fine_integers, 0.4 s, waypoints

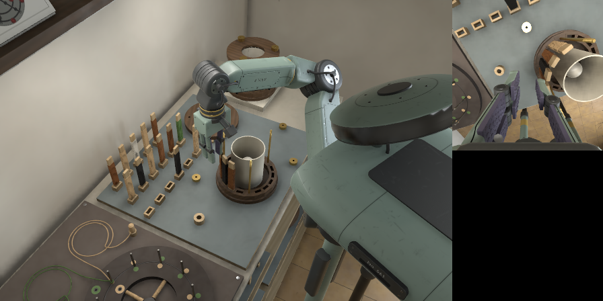R 523 148 1082, 0 0 -100, 6 -100 0, 24. Base. Camera -141 603 1916, 56 -42 -72, -60 -80 0
52325,14793,108193,31393,1002,-72,2403,0,0,0

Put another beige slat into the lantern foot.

58960,24598,108127,30513,-7405,-28,2404,-11,-22,0
